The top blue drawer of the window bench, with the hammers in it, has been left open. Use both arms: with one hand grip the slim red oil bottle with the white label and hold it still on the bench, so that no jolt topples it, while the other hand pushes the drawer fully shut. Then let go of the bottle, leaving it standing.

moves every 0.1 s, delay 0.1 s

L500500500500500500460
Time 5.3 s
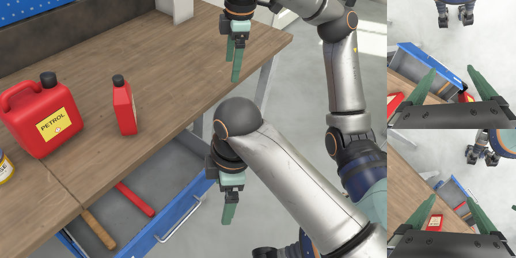C548 R522610397500600500507500400080e585583407 L514633316500600500507500400080e557588261

R497498500500501502500 L499502500501501502460
R492495500501502505500 L497504500501503504460
R486490499502503510500 L493507500502506508460
R480485499503505514500e500500500 L490511500504508511460
R476482499504506516500 L490513500505509513460
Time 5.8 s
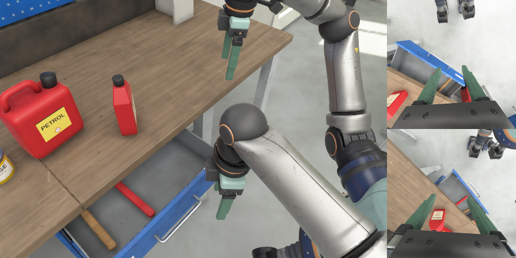C548 R518607396490599502503502400080e585583407 L512635316492600503500503400048e558586257

R474482499504506517500 L489514501505510514460
R475482499504506518500e502500500 L489513501505510514466
R475481500503506518500e500503504 L489513501505510515500
R474482501503506517500e500501502 L489513501505510514500
R474482501504507518500e498502502 L489513501505510514500
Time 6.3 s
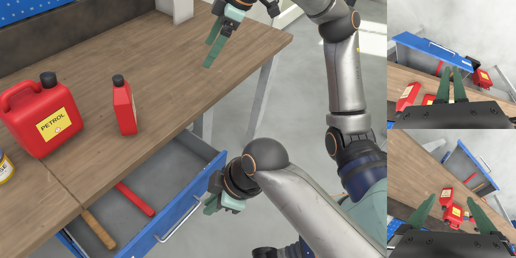C548 R504597396460591511490507401080e585583407 L507643316468593515480509402003e560583245

R473481500504507518500e498503502 L488513500505510515500
R474482501503506518500e498502502 L489512501505509515500
R474482502503506518500e497503503 L490512501505509514500
R474482502504506518500e496503502 L490512501505510514500
R474483502504506518500 L490512501505510514500
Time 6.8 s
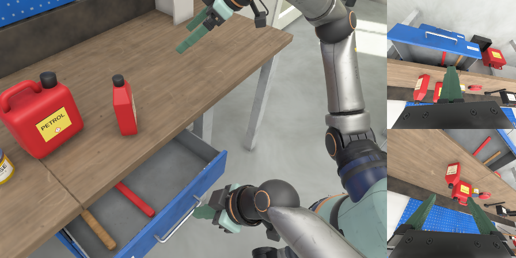C548 R490587397435572523475508404080e584584407 L501650317448580531460510409000e562582237

R474483502504506518500 L490511501504510514500
R474484504503506518500 L491512501504510514500e500501497
R473486505503506517500 L492513501504510514500e487513487
R474489506504506516500e490504501 L492513501505510513500e476527475
R476492506504506515500e488507504 L492510501505509512500e473535471
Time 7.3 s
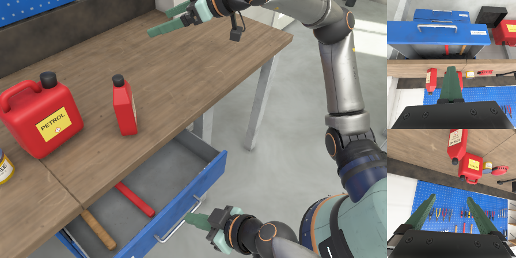C548 R474579399418544537461504408080e580584406 L496657317437560550440504420000e558587230

R481495506502505513500 L493507501504507511500e478533475
R488498505501503509500 L495504501502504508500e485524484
R494500503501501505500 L498502501501502505500e492514491
hold
hold
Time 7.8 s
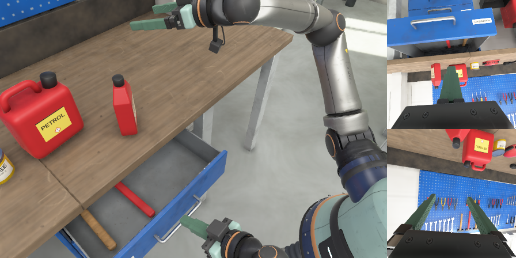C548 R468578401415531542456500410080e578585407 L494659318435550557434500425000e551598222

L500499500
hold
R500501500 L500501500
R500505500e500505500 L500506500e500506499
R500511500e500511499 L500512500e500512499
R500517500e500517499 L500517500e501517500
R500522500e500521500 L500521500e500521499
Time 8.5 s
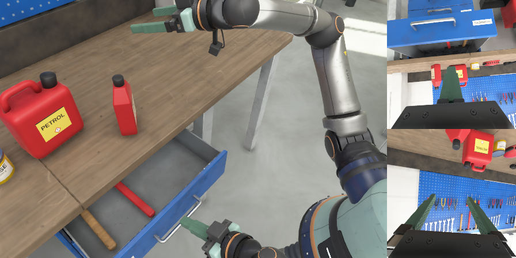C548 R468580401415531542456500410080e578588407 L494662318435550557434500425000e551600222

R500527500e500523502 L500526500e498525499
R500525500e500522502 L500525500e498525499
R500522500e500521500 L500522500e499522499
R500520500e500520500 L500520500e501520500
R500521500e500521500 L500521500e500520500
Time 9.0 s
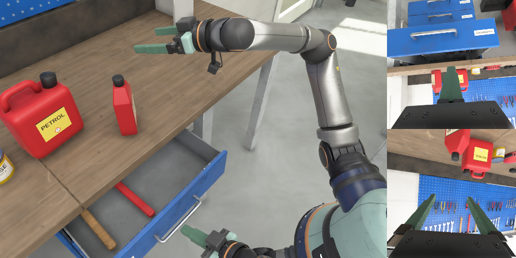C548 R468594401415531542456500410080e578602408 L494676318435550557434500425000e550615222

R500521500e500520500 L500521500e500521500
R500521500e500521500 L500522500e500521499
R500521500e500521500 L500521500e500521499
R500521500e499521500 L500521500e500521500
R500520500e499520500 L500520500e501520500
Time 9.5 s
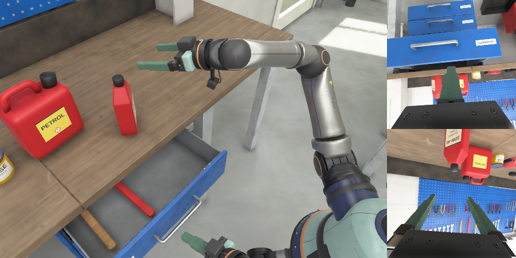C548 R468604401415531542456500410080e578611408 L494686318435550557434500425000e550624222

R500520500e500521499 L500520500e501519500
R500521500e500521500 L500521500e501521500
R500521500e500521500 L500521500e500521499
R500521500e500521500 L500521500e500521499
R500520500e499521499 L500519500e501519500
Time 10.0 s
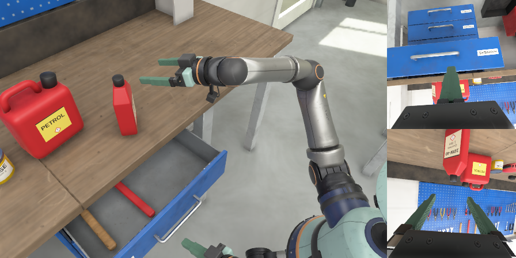C548 R468616401415531542456500410080e578622408 L494697318435550557434500425000e550636222

R500515500e499519498 L500515500e504515500
R500509500e499513497 L500509500e504510500
Le502504500
hold
L500501500
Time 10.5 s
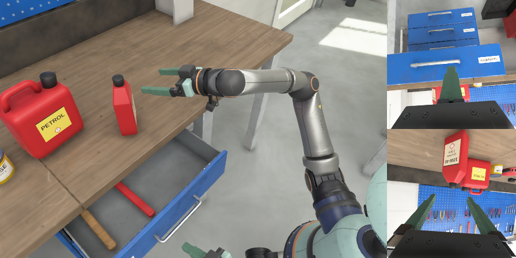C548 R468622401415531542456500410080e578630407 L494704318434550557434500425000e552642222

hold
hold
R492503503 L498503502
R483506506 L496506504
R472510511 L494510507
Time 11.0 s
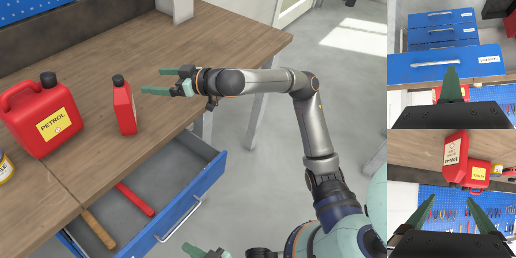C548 R467622401415531542456500410080e577630407 L494704318434550557434500425000e551643223

R465511515 L493512509
R461513517e470511494 L491514510
R460513517501500500500e467515494 L490513511500501499500
R463513518e471514492 L489510510
R469511515e476511490 L490507509
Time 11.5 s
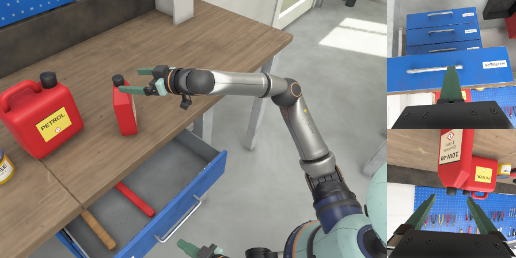C548 R448629409415531542456500410080e564635403 L489711323435550557434500425000e546648227

R477508511 L493504507
R486505507 L495502505
R494501503
hold
hold
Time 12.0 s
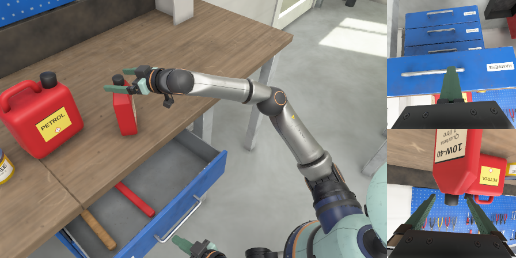C548 R437633414415531542456501410080e555639399 L486713326436550557434500425000e544650231

hold
R500500500500500500460
R500500500500500500460
R500500500500500500460
R500500500500500500460
R500500500500500500460
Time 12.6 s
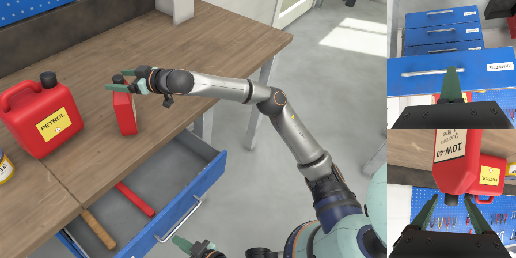C548 R437633414415531542456501410062e555639399 L486713326436550557434500425000e544650231

R500500500500500500460
R500500500500500500460
R500500500500500500465
hold
hold
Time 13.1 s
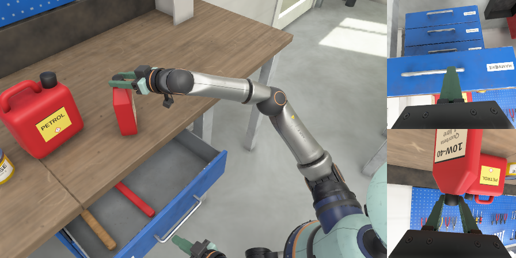C548 R437633415415531542456500410033e555639399 L486713326435550557434500425000e544650231

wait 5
R499500499
hold
hold
L494499505501500501500
L487499512502500502500
L479500519503500503500
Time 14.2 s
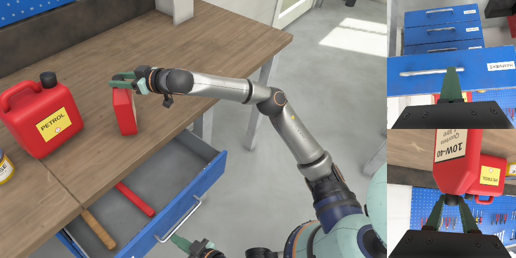C548 R437633415415531542456501410033e555639399 L484712327435549558434501425000e543651231

L473500525503500504500
L468500529504500505500
R500500500 L468501529504500505500
L469501528504500505500
L469501528504500505500
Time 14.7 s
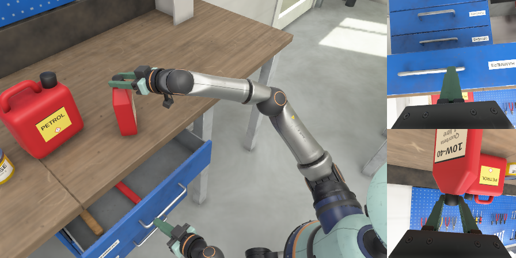C548 R437633414415531542456500410033e555639399 L469712341431540561434500425000e537661243

L470501528504500505500
L470501528504500505500e497532531
L472501526504500504500e499536531
L476501522503500503500e503530531
L482501516502500503500e504523527
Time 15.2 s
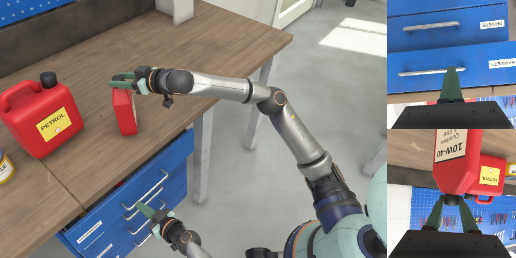C548 R437633414415531542456500410033e555638399 L452712356429529564434501425000e535677259

L489500510502500502500
L494500505
hold
hold
hold
L499500500
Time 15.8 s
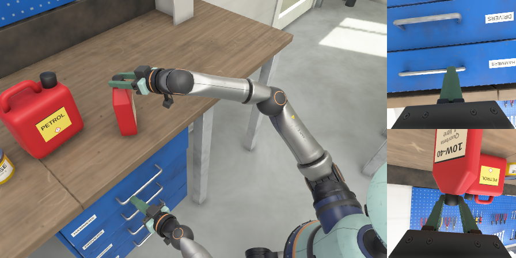C548 R437633414415531542456500410033e555638399 L448712359428526564434501425000e537683268

L498500502
L496500503
L496500503
L497500503
L497499503
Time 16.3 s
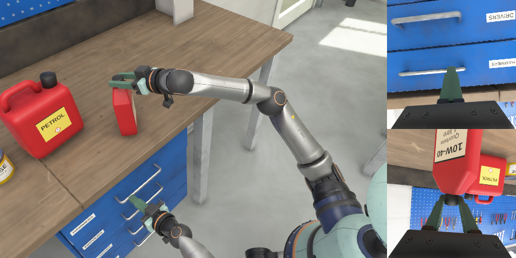C548 R437633414415531542456500410033e555638399 L447713361428526564434501425000e538683272

L497499502
L498499502
L498499501
L498500501e500507501
L498501500e499511500
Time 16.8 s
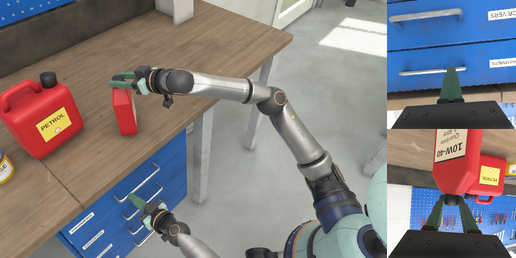C548 R437633414415531542456500410033e555638399 L446712362428526564433501425000e539683275

L500501500e501497501
L499501499
hold
hold
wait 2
R500500500500500500540 L502502496499499500540
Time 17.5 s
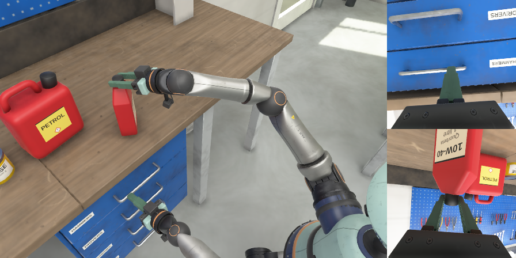C548 R437633414415531542456500410033e555638399 L446712362428526564434501425000e540682275

R500500500500500500540 L505501493499499500540
R500500500500500500540 L509497490500500500540
R500501501500500500536 L513495489500500500540
L515494487501500500540e491503467
R501500500 L516494487501501500540e493502469
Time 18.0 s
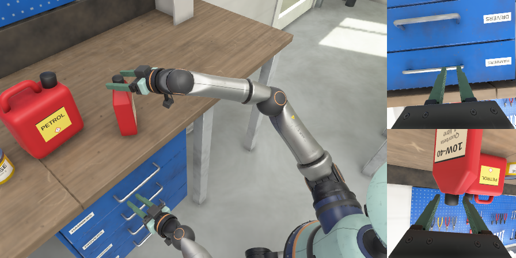C548 R437633414415531542456500410066e555638399 L450711357428527564434500425034e535683261

R508497496 L514494486500500500540e496500472
R517494491 L515494487500500500533e497497476
R528489486 L516494487e498498476
R536487482 L515495486
R541486480 L515495486
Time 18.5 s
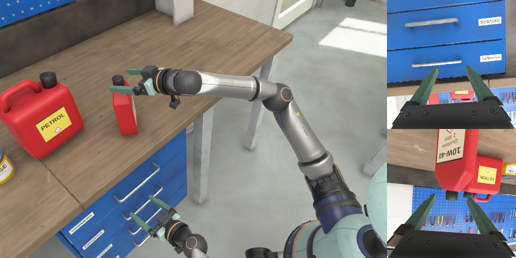C548 R446629410415530542456500410080e564635404 L459708350428526564434501425079e534682247

R541486479 L514495487
R539486480 L513495488
R533488484e518496505 L512496490
R524493488 L509497493
R515495492 L505498495
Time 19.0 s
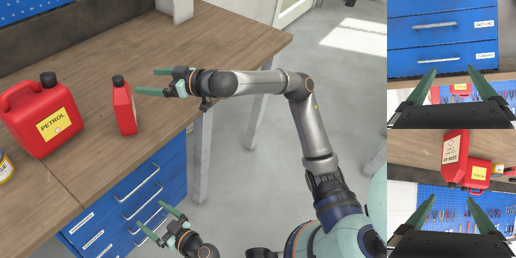C548 R467622400415530542456500410080e576631407 L466705343428526564434501425080e534681238

R507497496
R502499499
L500500500
hold
hold
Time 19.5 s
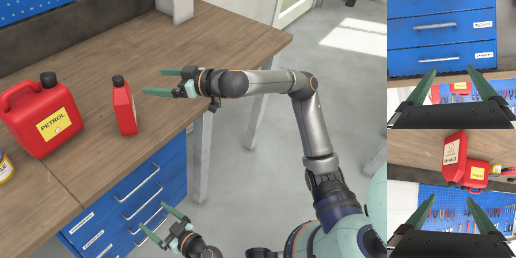C548 R469621398415531542456500410080e577631407 L467705342428526564434501425080e534681237

hold
hold
hold
hold
hold
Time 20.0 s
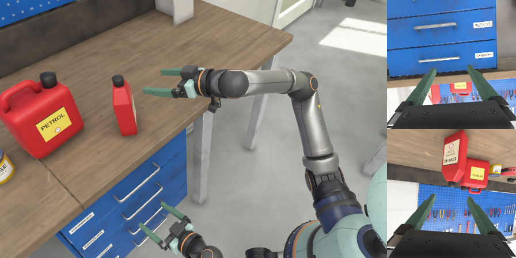C548 R469621398415531542456500410080e577631407 L467705342428526564434501425080e534681237

done
